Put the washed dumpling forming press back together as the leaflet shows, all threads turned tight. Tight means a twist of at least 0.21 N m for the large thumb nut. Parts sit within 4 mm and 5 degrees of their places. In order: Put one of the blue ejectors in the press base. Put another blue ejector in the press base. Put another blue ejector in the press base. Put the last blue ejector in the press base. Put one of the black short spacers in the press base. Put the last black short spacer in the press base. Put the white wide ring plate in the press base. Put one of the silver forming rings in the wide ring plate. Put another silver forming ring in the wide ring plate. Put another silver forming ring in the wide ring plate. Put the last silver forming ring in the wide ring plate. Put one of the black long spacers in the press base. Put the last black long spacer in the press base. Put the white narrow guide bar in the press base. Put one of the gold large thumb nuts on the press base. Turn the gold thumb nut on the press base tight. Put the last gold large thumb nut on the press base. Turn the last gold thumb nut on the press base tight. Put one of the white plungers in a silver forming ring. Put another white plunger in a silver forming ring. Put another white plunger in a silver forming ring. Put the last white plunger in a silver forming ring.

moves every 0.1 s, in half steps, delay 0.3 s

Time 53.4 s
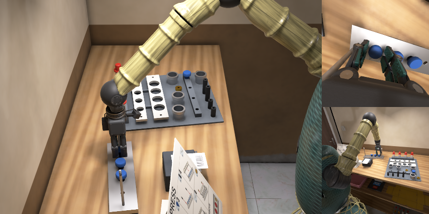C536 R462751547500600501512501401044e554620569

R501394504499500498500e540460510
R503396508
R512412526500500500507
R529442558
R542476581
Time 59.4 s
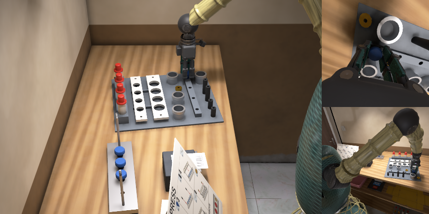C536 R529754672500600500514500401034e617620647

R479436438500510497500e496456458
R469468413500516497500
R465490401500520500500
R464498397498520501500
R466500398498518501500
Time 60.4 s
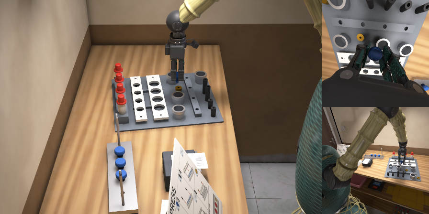C536 R515739632501600501488501401034e604602621

R464502399498518501500
R464502399500518500500e455492434
R466502398500518500500
R466502398498518501500
R466500398498518501500
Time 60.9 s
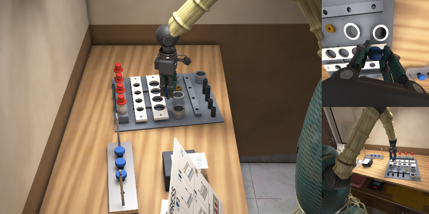C536 R505739605500600501472501404034e591598601

R464500399500518500500
R464502399500518500500
R467502400498518501500
R467502400498518501500e471508435
R465502401498518501500
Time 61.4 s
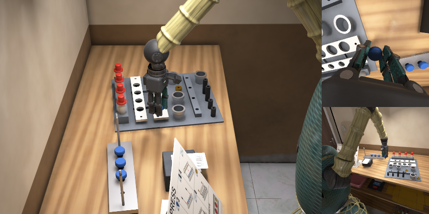C536 R495739577500600501455501411034e580597579

R464502399500516500500
R464502397500518500500
R466502398500518500500
R467502400498518501500e477520437
R465502401498518501500e475524467
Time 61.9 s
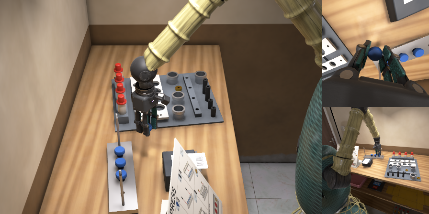C536 R485740549500600501441501419034e571600558

R465502401498518501500e470528490
R465502401498516501500e467534503
R466502398498518501500e462540503
R468510401500518500500e457546503
R470520410500518500500e454550499
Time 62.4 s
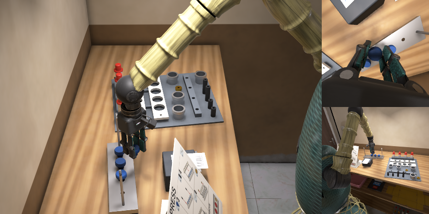C536 R474740519500600501427500432034e564607548

R477538437498512501500e460550503
R489548468e465546517
R497540490e476532518
R499524498
R500512500
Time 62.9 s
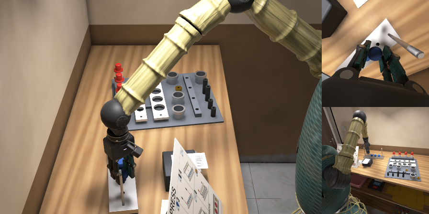C536 R468749502500600501420501440034e553621549

R502506499
R501502502
hold
hold
hold
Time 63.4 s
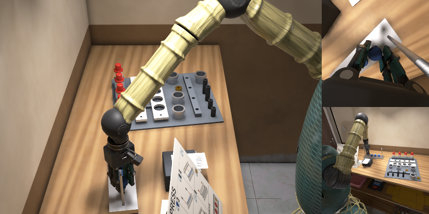C536 R468752502500600500420500440034e551623550

R499510498
R496522498
R496524498e488516501
R499520498e490514510
R501520502501500502500e491516514
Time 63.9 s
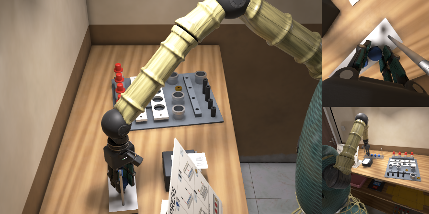C536 R467755502500600500420500440034e550624549

R501518502e491516514
R500512500e493510510
Re495504504
hold
hold
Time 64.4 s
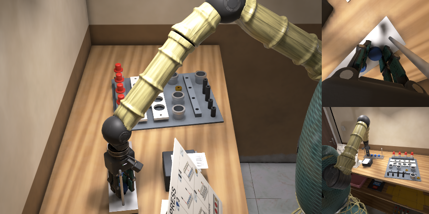C536 R467758501499600501420500440034e547628552

R500506500500500500510
hold
R500504500
hold
R500494500
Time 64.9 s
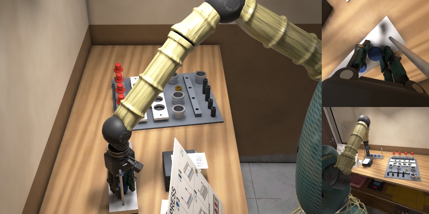C536 R467759502499600501420500440044e547628552

R500472500
R501444502
R508420511
R521412524502504499489e542444523
R539434551507514500500e550438517
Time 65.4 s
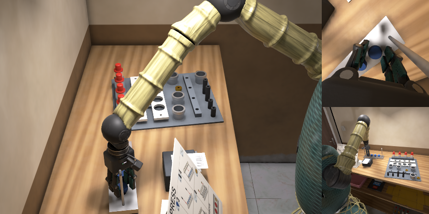C536 R467753502499600501420500440044e549625553

R556464573513522500500e555436503
R566482583516524501500e556438498
R568492584516524501500e552444493
R568496587516524501500e550450490
R566496588516524501500e550456487
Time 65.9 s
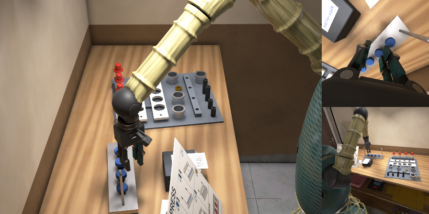C536 R481738518499600510411503454033e563608556

R568496587516524501500e549460485
R568496587516524501500e547462482
R568494587516524501500e543464480
R568494587516524501500e542468479
R568496587516524501500e538474477
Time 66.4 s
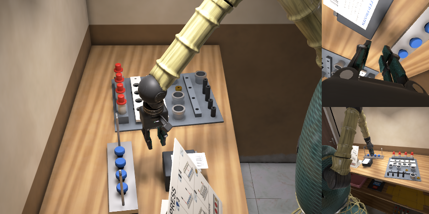C536 R498737539500598521404506473033e577595553

R569496588516524501500e536478475
R568494587516524501500e531480494
R567494585516524501500e527482512
R568496587516524501500e526484501
R568496587516524501500e524488482
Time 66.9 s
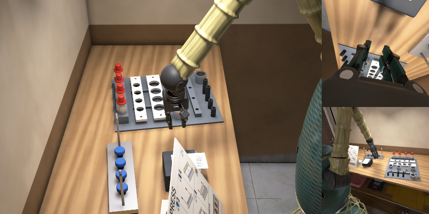C536 R518735565505594534400506498033e588588549

R568494584516524501500e520490480
R568492584516524501500e519490508
R568496587516524501500e514492512
R568500587516524501500e504498492
R564516577516524501500e481510472
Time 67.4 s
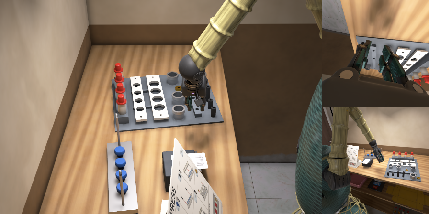C536 R535734585512589544402504519033e595584550

R556534568516522501500e456524465
R536550548510514500500e444534472
R521556527e442538483
R508544511e458528497
R504526502e476516508
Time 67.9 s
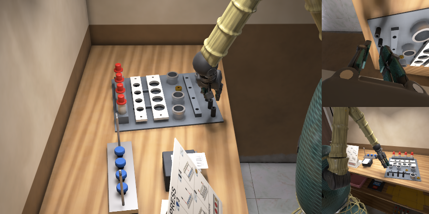C536 R551742605521584550407500538033e589587546

R503514500e489508516
R500508500e496502518
Re500500513
hold
hold
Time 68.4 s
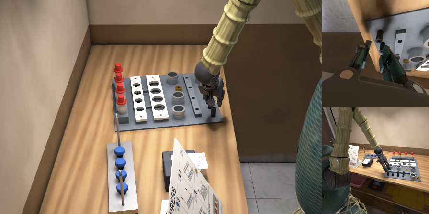C536 R552748606521584551407500538033e583591549

R498518497500500500497
R495538494e465526507
R495550494e459532519
R498550497e457534513
R499540498e466528508
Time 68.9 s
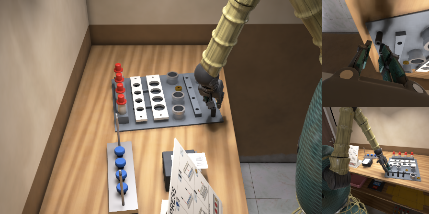C536 R551754605521584551408500538030e579594549

R499524498e481518512
R502514499e490508517
R500506500e497502520
R500502500e500502513
Re501502504
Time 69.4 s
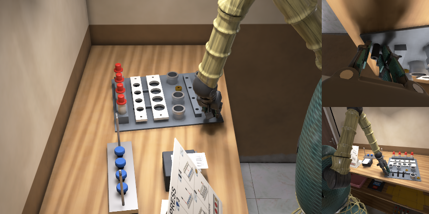C536 R551762605521584551408500538030e571600553

hold
R500500500500500500470
hold
hold
hold
